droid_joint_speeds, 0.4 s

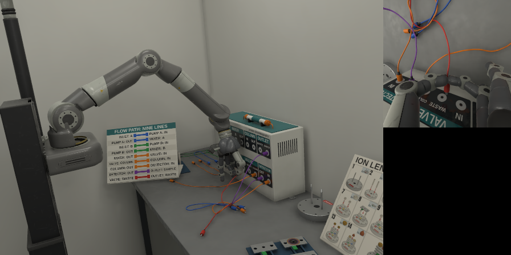R joints -4 60 -10 80 -29 45 -92, 716 -117 77, 6 -34 -94, -5 94 -34, 0, tips 0 -10 158, 30 95 176, 0 11 160, -30 94 176. Torso joints 960. Base. Camera 2 -1414 689, 36 90 -25, 91 -40 -11

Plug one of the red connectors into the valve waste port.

[0.04, 0.04, 0.00, -0.05, -0.01, 0.00, -0.04, 1.00, 0.000, -0.007, 0.003, 0.000, 0.000, 0.000, 0.000, 0.014, 0.007, 0.000, 0.000, 0.000, 0.000, 0.000, 0.000, 0.000]
